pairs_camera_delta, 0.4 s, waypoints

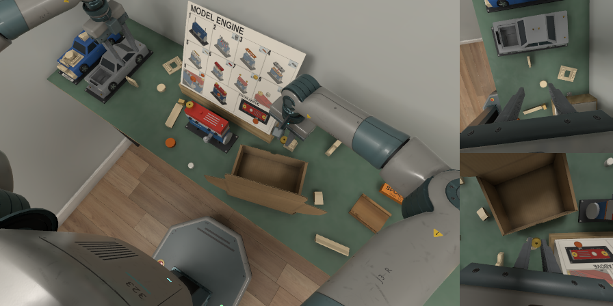R 183 -47 791, 7 35 93, -70 -65 29, 23. L -369 -355 859, 7 35 94, 56 -79 25, 64. Base. Camera 1698, -7 -35 -94

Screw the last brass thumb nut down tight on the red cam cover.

R: position x=-123 y=-35 z=-14 rotation rx=-2.8 ry=-15.7 rz=-41.2 grip=-23 | L: rotation rx=+0.1 ry=-0.1 rz=+0.0 | base forward=+0 left=+0 turn_left=+0.0
